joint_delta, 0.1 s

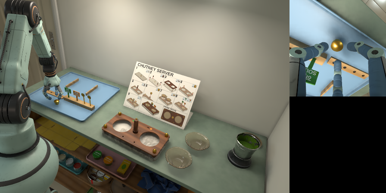R joints -34 35 112 -7 29 -55, 373 260 65, 0 0 -100, -8 100 0, 44, tips 0 -30 146, 26 15 147, -26 15 147. Torso joints 308. Base. Camera -315 -695 831, 74 36 -56, 48 -87 7

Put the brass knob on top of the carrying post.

R500502500500497501501t500499500i500500500m500500500 B500500500
